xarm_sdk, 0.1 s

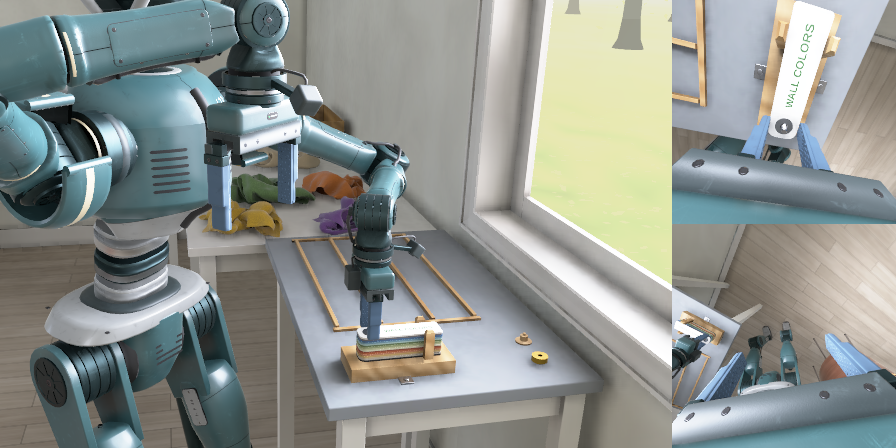R 376 -179 412, 0 0 -100, 0 -100 0, 110. L 332 196 85, 0 0 -100, 70 -71 1, 38. Base. Camera 869 -810 668, -49 81 -33, 85 53 3
right.set_servo_cartesian([376.5, -178.9, 412.1, -180.0, 0.0, 0.0])
right.set_gripper_position(850)
left.set_servo_cartesian([331.7, 196.0, 84.7, 179.6, 0.0, 44.6])
left.set_gripper_position(296)
base.move(0.0, 0.0, 0.0)

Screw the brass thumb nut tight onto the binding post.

left.set_servo_cartesian([333.5, 197.3, 94.7, 179.6, 0.0, 44.6])
left.set_gripper_position(342)
base.move(-0.1, 0.0, 0.0)
